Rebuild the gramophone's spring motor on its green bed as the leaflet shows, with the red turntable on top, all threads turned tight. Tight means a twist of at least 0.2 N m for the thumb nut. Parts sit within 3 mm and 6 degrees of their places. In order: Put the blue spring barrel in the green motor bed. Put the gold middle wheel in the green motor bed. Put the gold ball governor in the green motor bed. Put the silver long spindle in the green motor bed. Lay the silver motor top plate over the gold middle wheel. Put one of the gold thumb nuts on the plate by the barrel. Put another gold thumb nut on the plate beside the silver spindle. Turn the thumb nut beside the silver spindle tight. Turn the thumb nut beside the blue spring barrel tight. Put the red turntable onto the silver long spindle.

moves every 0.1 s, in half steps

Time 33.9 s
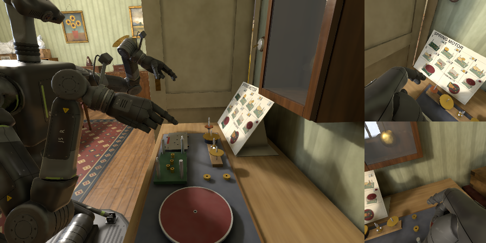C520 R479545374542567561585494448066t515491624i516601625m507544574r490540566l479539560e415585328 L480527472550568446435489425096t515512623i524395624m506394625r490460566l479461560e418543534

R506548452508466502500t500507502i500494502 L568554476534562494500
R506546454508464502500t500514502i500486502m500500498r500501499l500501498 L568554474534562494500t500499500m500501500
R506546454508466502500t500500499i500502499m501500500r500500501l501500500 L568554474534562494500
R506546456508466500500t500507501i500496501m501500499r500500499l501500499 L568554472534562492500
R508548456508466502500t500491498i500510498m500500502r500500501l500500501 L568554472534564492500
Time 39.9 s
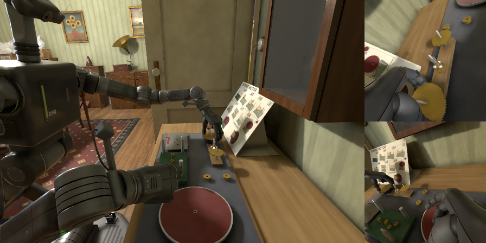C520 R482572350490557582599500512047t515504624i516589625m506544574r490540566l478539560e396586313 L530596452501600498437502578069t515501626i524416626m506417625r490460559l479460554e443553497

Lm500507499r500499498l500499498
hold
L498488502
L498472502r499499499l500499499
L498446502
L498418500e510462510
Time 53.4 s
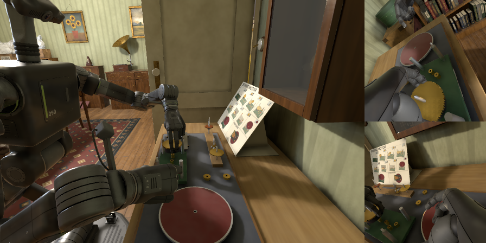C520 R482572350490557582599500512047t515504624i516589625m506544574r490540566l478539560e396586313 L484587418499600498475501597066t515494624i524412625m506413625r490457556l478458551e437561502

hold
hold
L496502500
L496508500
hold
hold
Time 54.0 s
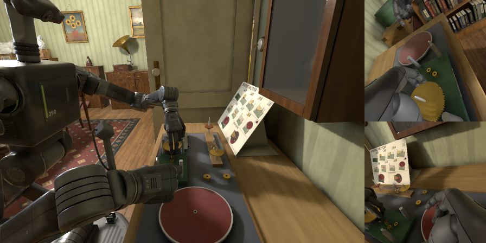C520 R482572350490557582599500512047t515504624i516589625m506544574r490540566l478539560e396586313 L484589418499600498475501597066t514494624i524412625m506413625r490457556l478458551e436562502

L498496502
hold
hold
L498502502
L498508502
L498512502
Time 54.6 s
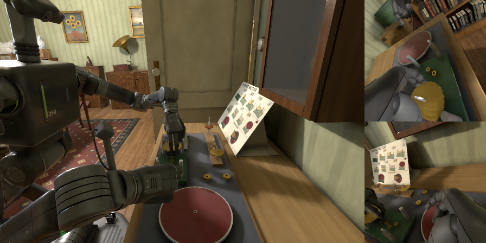C520 R482572350490557582599500512047t515504624i516589625m506544574r490540566l478539560e396586313 L484590418499600498475501597066t514494624i524412625m506413625r490457556l478458551e436562502

L500510502
L500506502
hold
L498496502t502482499
hold
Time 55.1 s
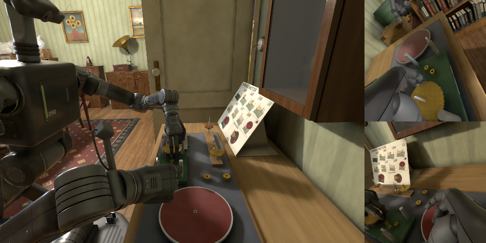C520 R482572350490557582599500512047t515504624i516589625m506544574r490540566l478539560e396586313 L484592418499600498475501597066t514494624i524412625m506413625r490457556l478458551e435563502

hold
L498498502t500491500i500505500m500504500
Lt499500500i500501500m500501500
Lt499501500i500499500m500499500
Lt500501500i500499500m500498500
Lt500501500i500498500m500498500
Lt500502500i500497500m500497500
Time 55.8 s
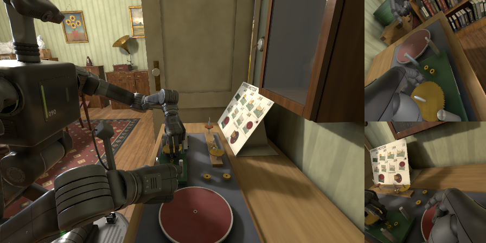C520 R482572350490557582599500512047t515504624i516589625m506544574r490540566l478539560e396586313 L484592418499600498475501597072t515497624i524409625m506411625r490457556l478458551e435563502

Lt500508500i500492500m500491500r500502503l501502502
Li500494500m500492500r500503504l500501502
Lt500505500r500502506l501502505
Ll500501503
Lr500500503l501502504
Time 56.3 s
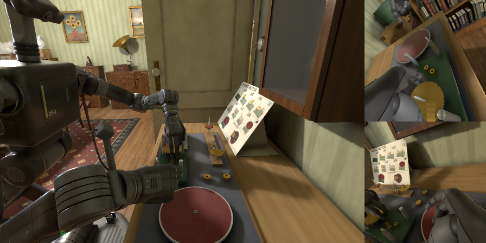C520 R482572350490557582599500512047t515504624i516589625m506544574r490540566l478539560e396586313 L484592418499600498475501597086t514504624i524403625m506403625r490460562l478460555e435563502

Lr500500502l501501503
Lr500500502
Lr500500502l500500502
Lr500500502
L498494500t501501500i500498500m500498500
L498480500r500500501e506486502
L498462502m500499500
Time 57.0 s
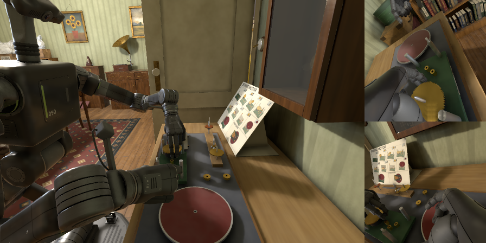C520 R482572350490557582599500512047t515504624i516589625m506544574r490540566l478539560e396586313 L484591418499600498475501597089t515505624i524401625m506401625r490460566l478461559e436562502

L500438502
L498424502
L500420500
L498430502
L498456502
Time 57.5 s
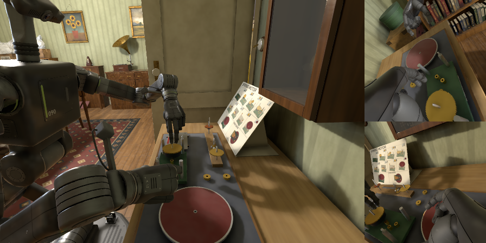C520 R482572350490557582599500512047t515504624i516589625m506544574r490540566l478539560e396586313 L484574418499600498475501597089t515505624i524401625m506401625r490460566l478461559e440555502

hold
L498496500
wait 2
Li499500500m500501500
Lt500502500i497498500m499514498
Lt500504499i494496499m498541483
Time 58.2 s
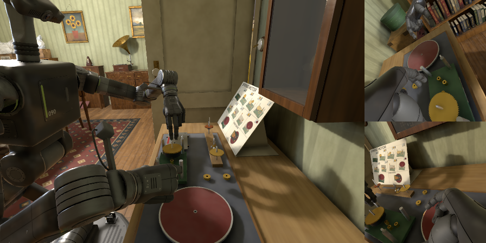C520 R482572350490557582599500512047t515504624i516589625m506544574r490540566l478539560e396586313 L484572418499600498475501597088t515506624i523400625m506405625r490460566l478461559e441553501

Lt500506499i493495499m499548464
Lt500505499i494496499m501538454
Lm502516466
hold
Lm500501495
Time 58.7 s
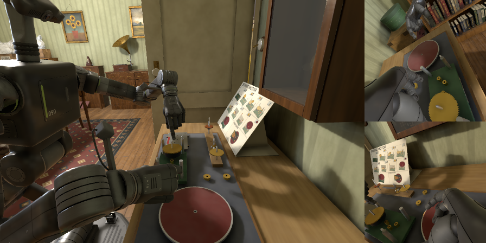C520 R482572350490557582599500512047t515504624i516589625m506544574r490540566l478539560e396586313 L484572418499600498475501597072t515512623i515395624m506456577r490460566l478461559e441553501

L498498502
L506498500500498500500t500498501i500502501
L522498498498492500500t500492502i500508502m500500498r500500499
L536498496498488498500t500496501i500504501m501500500r500500501
L540498496498486498500t500494501i500504501m501500500r500500501
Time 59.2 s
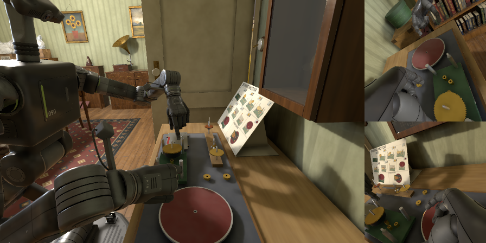C520 R482572350490557582599500512047t515504624i516589625m506544574r490540566l478539560e396586313 L489572417499600498470502595063t515507624i515400625m507457574r490460566l478461559e442553500

L540498496500486498500t500491502i500507502m500500499r500500499l501499499
L540496496498486498500t500497500i500503500m499500500r500500499l500500501
L540496496498486498500i500503500r500501500
L540498498498486498500i500500499m500500501r500500501l500500501
L538498496500488498500t500496499i500502499
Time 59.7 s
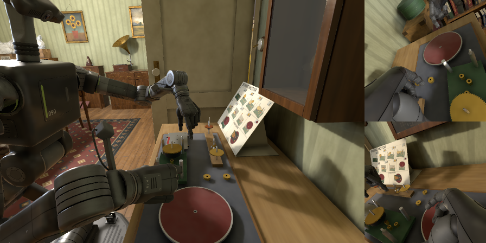C520 R482572350490557582599500512047t515504624i516589625m506544574r490540566l478539560e396586313 L500572416500600496459503591056t515503625i515405626m506457574r490460566l478461560e444552495

L540498496500486498500t500500499i500503500
L540496496498486498500t500497500i500504500
L540498496498486496500t500496499i500505497
L540498496498486496500
L540498494498486498500i500505493
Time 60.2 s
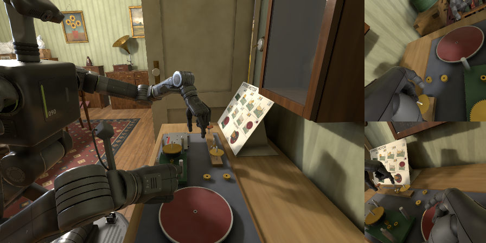C520 R482572350490557582599500512047t515504624i516589625m506544574r490540566l478539560e396586313 L511572414502600496448505585047t515497624i515412623m506457574r490460566l479461560e447550490

L540498496498486498500t500495494i500504492
L538496496498486498500t500495493i500504492
L538498498500486498500t500491486i500504492
L538498496500486498500t500496491i500504493
L538500496500488496500t500495492i500504494
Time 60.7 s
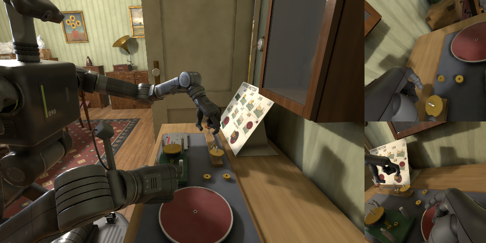C520 R482572350490557582599500512047t515504624i516589625m506544574r490540566l478539560e396586313 L521572412503600495438506578034t516487611i516420610m506457574r490460566l479461560e449547484

L536502496498488496500t500497498i500501500
L534508498498488498500t500496499i500503500m500500499r500500499l500500499
L530514498498488498500t500499498i500502499m500500501r500500499l501500500
L526522498500490498500t501495497i501503498m500500501r500501500
L518536498500494498500t501497497i501502498m500500501r500500501
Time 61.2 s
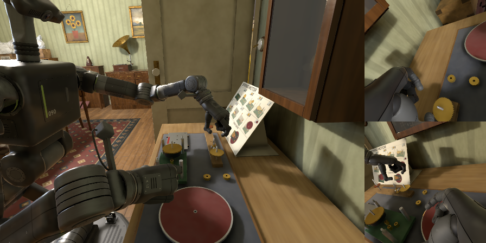C520 R482572350490557582599500512047t515504624i516589625m506544574r490540566l478539560e396586313 L530576411505600495431507572027t516482607i516424608m506457575r490460566l479461559e450546478

L510546498t501492499i501506500
L502558502t500496500e494522498
L500546502t500497500i500505500
L498524504500498500500i500504500
hold
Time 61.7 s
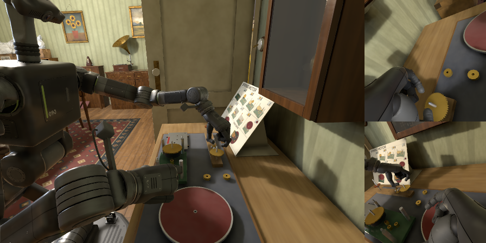C520 R482572350490557582599500512047t515504624i516589625m506544574r490540566l478539560e396586313 L531587411505600495430507571018t516477606i517431608m506457575r490460566l479461560e449550476

Lt500498500
Li500503499m500500499r500500499
L498500502i500502500
L498510502t501499500i500501500
L498522502t501498499i501503499m500500499r500500499l500500499
L498530502498502498500t500498500i500502500m500500501r500500501l499500500
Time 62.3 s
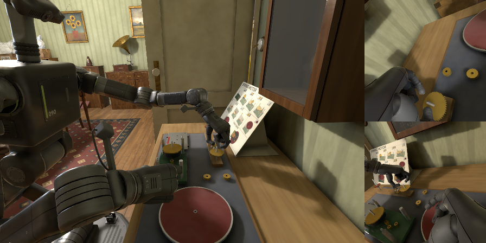C520 R482572350490557582599500512047t515504624i516589625m506544574r490540566l478539560e396586313 L530588411505600495430507571014t517475607i517434608m506457574r490460566l479461560e449551476

L498528502t500495500i500503500m500500501
L498518502t500499500i500501500r500500501
Lt501497499i501503499m500500498r500500498l501500499
Lt500498500i500501500m500499500r500500499l501500500
Lt500499500i500502500m500500499
Lm500500501r500500501
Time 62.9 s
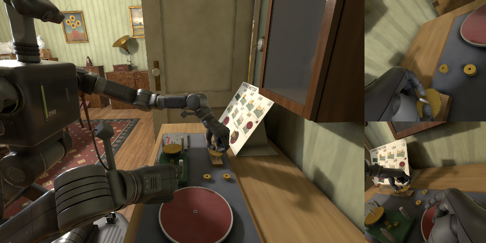C520 R482572350490557582599500512047t515504624i516589625m506544574r490540566l478539560e396586313 L530593411506600494431508572007t517470606i518438608m506456573r490460566l479461559e448553476

Lt500496500i500505500
hold
Li500505500
Lt500497500i500505500
Li501505500
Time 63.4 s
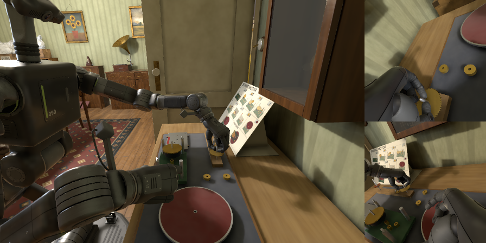C520 R482572350490557582599500512047t515504624i516589625m506544574r490540566l478539560e396586313 L531593411506600494431508572000t517465606i518443608m506457574r490460566l479461560e448553476

Lt500498500i501505500
Lt500497500i500504500
Lt500500499i500501499
Lt501498498i501503498m500500497r500500497l500500498
Li501503497
Lt501496498i501504498m500500497r500500497l501500497
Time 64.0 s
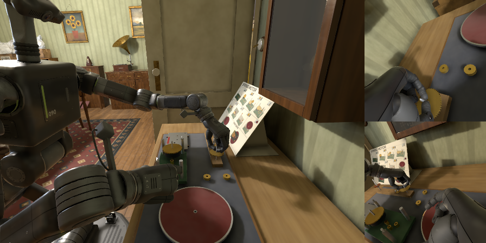C520 R482572350490557582599500512047t515504624i516589625m506544574r490540566l478539560e396586313 L531593411506600494431508572000t518464606i519447608m506457573r490460565l479461559e448553476

Lm500500497r500500497l501499497
Lm500500497r500500497
Lm500500497r500500497l500500498
Lm500500497r500500497l500500498
hold
L498488502m500500497r500499498l500499498
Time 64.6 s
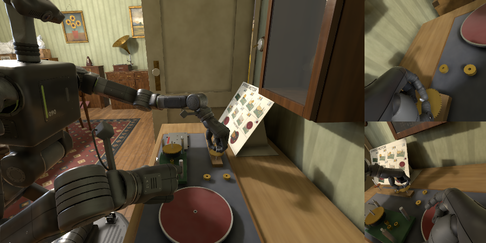C520 R482572350490557582599500512047t515504624i516589625m506544574r490540566l478539560e396586313 L531593411506600494431508572000t518464606i520447608m506456567r490460559l479460554e448553476

L498470502
L498446500
L496424500m500499499r499498499l500499499
L474418498
L440428496
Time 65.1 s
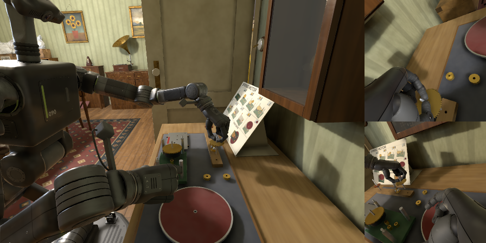C520 R482572350490557582599500512047t515504624i516589625m506544574r490540566l478539560e396586313 L529580411506600494431509572000t518464606i520447608m506456564r490458557l478459552e450549478

L406454493e486510556
L388476489500500502500
L380494487
L380500485
L382504485
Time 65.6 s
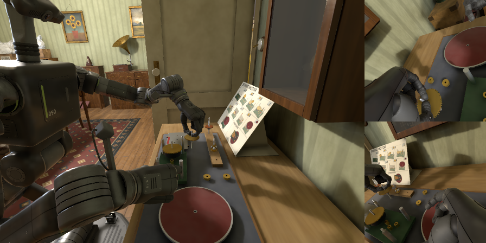C520 R482572350490557582599500512047t515504624i516589625m506544574r490540566l478539560e396586313 L506574408506600494431509572000t518464606i520447608m506456564r490458557l478459552e445554491

L388510487
L412526490
L450546494
L480546500
L496526502
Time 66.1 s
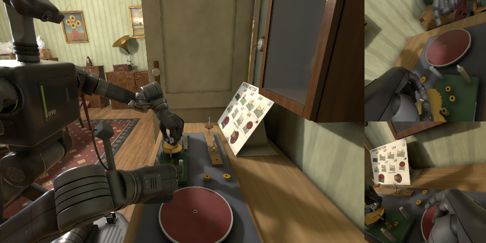C520 R482572350490557582599500512047t515504624i516589625m506544574r490540566l478539560e396586313 L485582405506600494431508572000t518464606i520447608m506456564r490458557l478459552e439562495

hold
hold
hold
L498500502502500496500
L498504502504500492500
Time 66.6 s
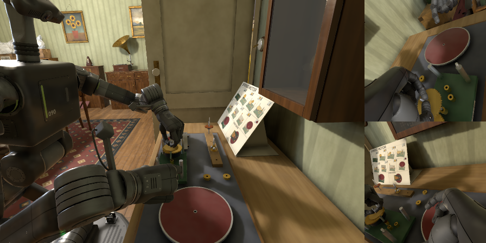C520 R482572350490557582599500512047t515504624i516589625m506544574r490540566l478539560e396586313 L485583405506600495431508572000t518464606i520447608m506456564r490458557l478459552e439562495

hold
L498500502500500496500
L498498502
hold
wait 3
L498498502
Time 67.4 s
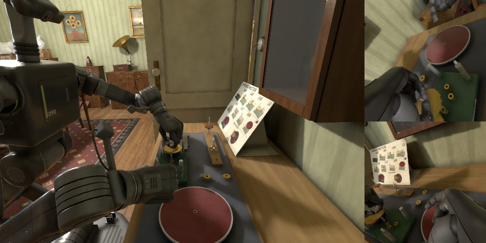C520 R482572350490557582599500512047t515504624i516589625m506544574r490540566l478539560e396586313 L485584405510599496431510572000t518464606i520447608m506456564r490458557l478459552e438563496

hold
hold
L498504502
L498510502
L498510502
hold
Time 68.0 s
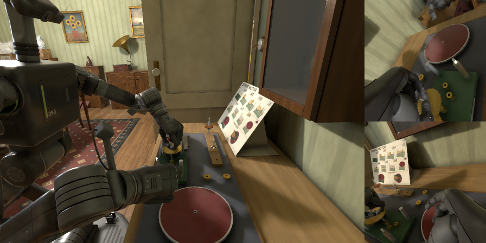C520 R482572350490557582599500512047t515504624i516589625m506544574r490540566l478539560e396586313 L485586406510599496431510572000t518464606i520447608m506456564r490458557l478459552e438564496

hold
hold
L500502502
L500508502
L500512502
L500510502
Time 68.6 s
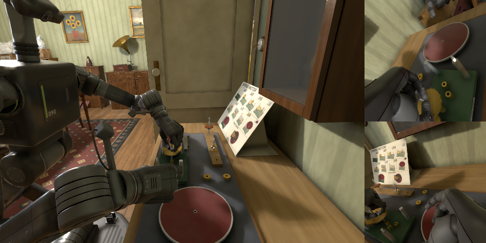C520 R482572350490557582599500512047t515504624i516589625m506544574r490540566l478539560e396586313 L486588406510599496431510572000t518464606i520447608m506456564r490458557l478459552e437565496

hold
L498500502
hold
hold
L496498500
